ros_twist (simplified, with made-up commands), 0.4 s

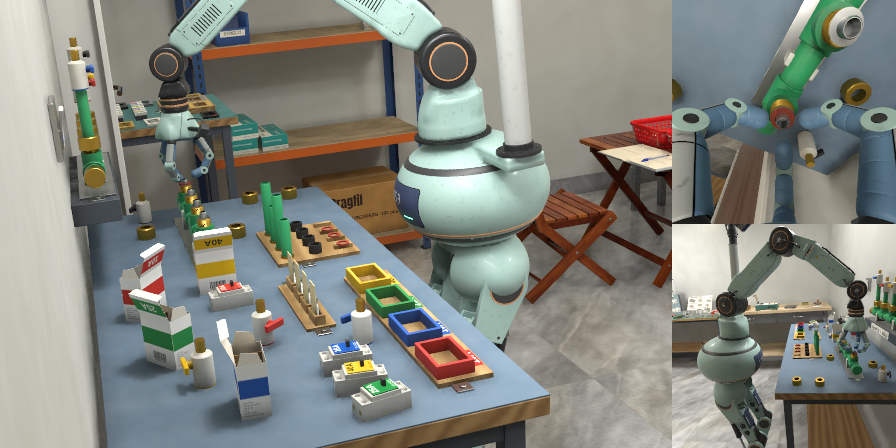R 552 -138 104, 1 0 -100, 100 2 1, 32, tips 0 -24 133, 21 12 133, -21 12 132. Base. Camera 714 1767 574, -24 -92 -30, -96 27 -8

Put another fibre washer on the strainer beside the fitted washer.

twist: {linear: {x: -0.098, y: 0.097, z: 0.110}, angular: {x: 0.00, y: 0.00, z: 0.00}}
gripper: {position: 0.033}
thumb: {thumb_x: 0.000, thumb_y: 0.000, thumb_z: 0.000}
index: {index_x: 0.000, index_y: 0.000, index_z: 0.000}
middle: {middle_x: 0.000, middle_y: 0.000, middle_z: 0.000}
cmd_vel: {linear: {x: 0.000, y: 0.000}, angular: {z: 0.000}}
